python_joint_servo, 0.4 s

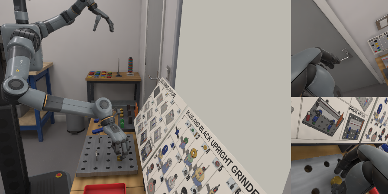R joints -16 53 -2 90 11 -63 82, 408 -644 879, 0 -5 -100, 35 -94 5, 21, tips 17 29 123, 25 66 124, 6 68 125, -14 43 57. L joints 101 57 -54 96 -100 99 -121, 512 32 1384, 0 0 -100, -100 0 0, 96, tips 17 13 122, 29 -106 123, 6 -107 125, -18 -107 121. Torso joints 778. Base. Camera 159 -1385 1412, 41 85 -32, 91 -42 4
right.servo_j([-0.280, 0.917, -0.037, 1.570, 0.197, -1.092, 1.433])
right.gripper.move(0.021)
right.move_thumb(0.017, 0.029, 0.123)
right.move_index(0.025, 0.066, 0.124)
right.move_middle(0.006, 0.068, 0.125)
right.move_ring(-0.014, 0.043, 0.057)
left.servo_j([1.761, 0.994, -0.937, 1.679, -1.750, 1.726, -2.108])
left.gripper.move(0.096)
left.move_thumb(0.017, 0.013, 0.122)
left.move_index(0.029, -0.106, 0.123)
left.move_middle(0.006, -0.107, 0.125)
left.move_ring(-0.018, -0.107, 0.121)
torso.move(0.778)
base.move(0.000, 0.000, 0.000)

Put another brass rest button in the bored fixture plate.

right.servo_j([-0.234, 0.868, -0.100, 1.737, 0.126, -1.288, 1.508])
right.gripper.move(0.029)
right.move_thumb(0.016, 0.024, 0.124)
right.move_index(0.025, 0.069, 0.124)
right.move_middle(0.006, 0.070, 0.124)
right.move_ring(-0.014, 0.040, 0.063)
left.servo_j([1.761, 0.993, -0.937, 1.677, -1.750, 1.726, -2.109])
